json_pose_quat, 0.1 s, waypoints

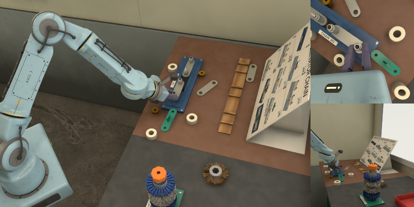R 658 -34 59, 72 -8 -69, -10 -100 1, 17. Base. Camera 245 -832 1056, 26 61 -75, 87 -49 -10
{"arm": {"position": [0.658, -0.034, 0.059], "rotation": [0.023, 0.918, -0.043, 0.392], "gripper": 0.017}, "base": [0.000, 0.000, 0.000]}

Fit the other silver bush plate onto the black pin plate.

{"arm": {"position": [0.658, -0.034, 0.051], "rotation": [0.021, 0.918, -0.041, 0.393], "gripper": 0.000}}
